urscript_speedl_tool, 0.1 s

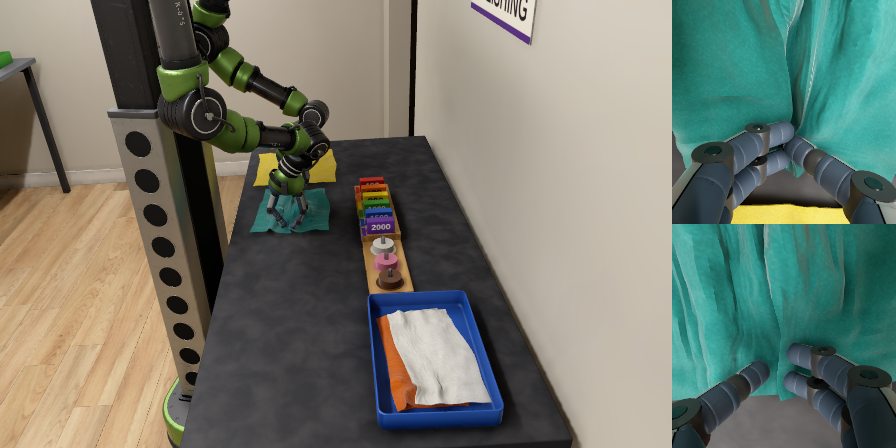R -152 718 1249, 1 100 0, 100 -1 -1, 11, tips 0 -20 145, 12 11 148, -12 7 147. L -150 719 1434, 1 100 0, -100 1 1, 0, tips 0 9 145, 12 -1 146, -12 -2 146. Base. Camera 737, -2 50 86, 100 5 0

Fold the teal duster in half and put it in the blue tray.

speedl(in_tool([0.000, 0.000, 0.000, 0.00, 0.00, 0.00]), a=5) # right
rq_move(239) # right
set_thumb([0.000, 0.000, 0.000]) # right
set_index([0.000, -0.013, -0.003]) # right
set_middle([0.000, 0.000, 0.000]) # right
speedl(in_tool([0.000, 0.000, 0.000, 0.00, 0.00, 0.00]), a=5) # left
rq_move(255) # left
set_thumb([0.000, 0.000, 0.000]) # left
set_index([0.000, 0.000, 0.000]) # left
set_middle([0.000, 0.000, 0.000]) # left
set_base([0.000, 0.000, 0.00])
